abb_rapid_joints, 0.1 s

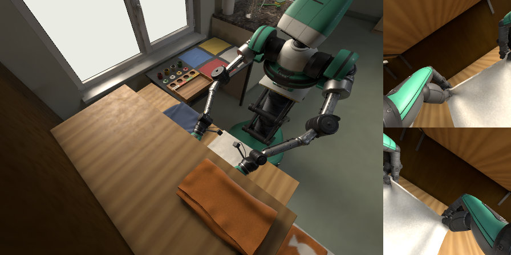R joints 71 19 -61 54 21 -26 48, 796 -100 131, 50 18 -85, 85 8 52, 0, tips 15 42 124, 22 52 126, 5 49 125, -12 47 122, -28 49 109. L joints 77 18 -71 49 27 -22 49, 805 90 136, 50 -19 -84, -84 12 -53, 0, tips 14 -41 125, 22 -53 126, 6 -51 125, -13 -47 122, -28 -49 109. Torso joints 224. Base. Camera 1035 202 949, -39 -43 -81, -69 73 -6
T_ROB_R: MoveAbsJ [71.3,19.1,-61.5,54.0,20.7,-26.5,48.1], vmax, fine, tool0;
T_ROB_R: g_MoveTo 0.0;
T_ROB_R: Set_thumb [15.1,42.1,124.0];
T_ROB_R: Set_index [21.9,52.2,126.2];
T_ROB_R: Set_middle [4.7,48.9,125.1];
T_ROB_R: Set_ring [-12.3,47.0,121.8];
T_ROB_R: Set_little [-27.6,49.0,109.2];
T_ROB_L: MoveAbsJ [76.7,18.0,-70.5,49.0,27.1,-21.6,48.9], vmax, fine, tool0;
T_ROB_L: g_MoveTo 0.0;
T_ROB_L: Set_thumb [14.5,-40.7,124.7];
T_ROB_L: Set_index [22.4,-52.7,126.4];
T_ROB_L: Set_middle [6.4,-50.8,125.2];
T_ROB_L: Set_ring [-13.0,-47.2,121.8];
T_ROB_L: Set_little [-27.6,-48.9,109.4];
Set_torso [223.6];
Set_base [0.0,0.0,0.0];

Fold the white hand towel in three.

T_ROB_R: MoveAbsJ [71.7,18.0,-61.1,52.5,19.0,-26.2,48.7], vmax, fine, tool0;
T_ROB_R: Set_thumb [21.9,85.1,96.2];
T_ROB_R: Set_index [18.3,24.8,112.0];
T_ROB_R: Set_middle [5.0,36.6,117.9];
T_ROB_R: Set_ring [-12.2,47.5,121.8];
T_ROB_R: Set_little [-27.5,49.0,109.2];
T_ROB_L: MoveAbsJ [77.4,17.1,-70.6,47.0,27.3,-20.4,48.3], vmax, fine, tool0;
T_ROB_L: Set_thumb [21.5,-86.2,95.6];
T_ROB_L: Set_index [17.9,-24.4,112.0];
T_ROB_L: Set_middle [4.9,-38.2,118.0];
T_ROB_L: Set_ring [-13.0,-47.4,121.7];
T_ROB_L: Set_little [-27.7,-49.2,109.4];
Set_base [0.1,0.0,0.0];
